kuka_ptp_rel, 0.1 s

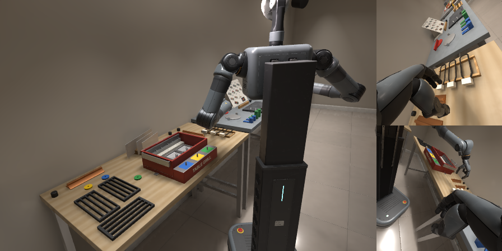R joints -2 53 -14 116 84 -79 -68, 402 -246 169, 0 1 -100, -8 100 1, 25, tips 17 26 124, 25 68 124, 6 68 124, -13 41 67. L joints -22 29 -24 124 -11 -57 27, 435 253 156, 10 18 -98, -99 10 -9, 54, tips 16 -12 124, 27 -82 125, 6 -82 125, -13 -40 66. Torso joints 875. Base. Camera -1027 431 656, 94 1 -33, -1 -100 -6

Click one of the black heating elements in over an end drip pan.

R: GRIP(24.5)
L: PTP_REL {A1 0.93, A2 -3.15, A3 -0.81, A4 -2.05, A5 -4.72, A6 -1.90, A7 3.12}
L: GRIP(53.6)
